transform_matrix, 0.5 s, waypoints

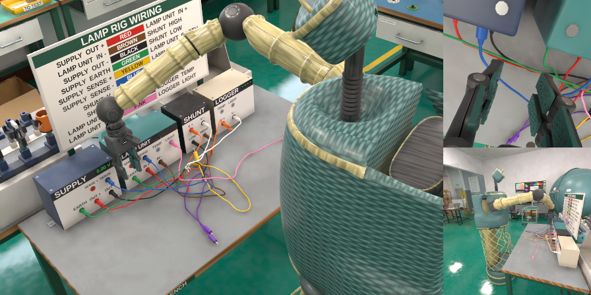R 795 44 928, -11 2 -99, -21 -98 0, 43. Base. Camera -321 911 2064, 50 -61 -62, -81 -58 -8
matrix: 0.972 -0.207 -0.111 0.795 -0.206 -0.978 0.020 0.044 -0.113 0.003 -0.994 0.928; gripper: 0.043
base: 0.000 0.000 0.000

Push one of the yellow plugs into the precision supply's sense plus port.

matrix: 0.956 -0.262 -0.131 0.701 -0.261 -0.965 0.028 -0.125 -0.134 0.007 -0.991 0.916; gripper: 0.044
